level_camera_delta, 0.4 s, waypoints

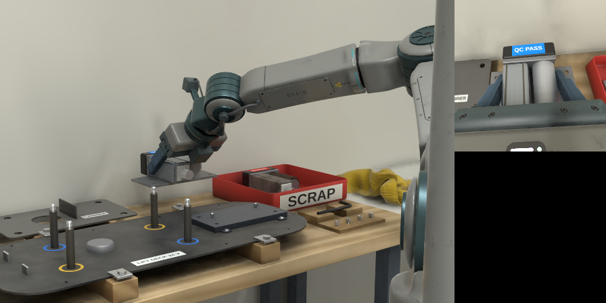R -106 292 1400, -46 65 61, 80 0 61, 78. Camera 1192, 0 19 98, 100 0 0

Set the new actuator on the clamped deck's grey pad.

R580498400500500501490
